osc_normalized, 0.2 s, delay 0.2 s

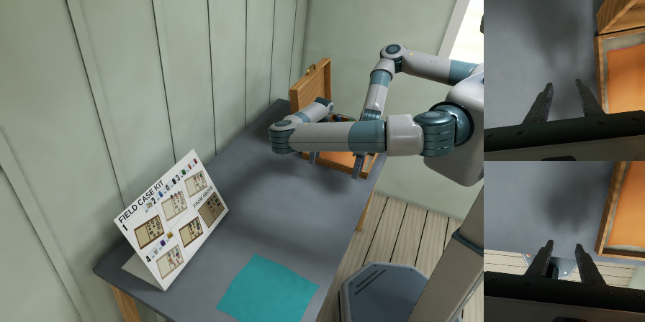R 368 78 99, 0 0 -100, 37 -93 0, 48. L 548 151 99, 1 -1 -100, 37 -93 1, 49. Base. Camera -280 1160 1045, 64 -47 -61, -59 -81 0

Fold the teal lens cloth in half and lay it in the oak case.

[-0.040, 0.062, -0.005, 0.000, 0.000, 0.000, 0.25, -0.039, 0.061, -0.003, 0.000, 0.000, 0.000, 0.23, 0.000, 0.000, 0.000]
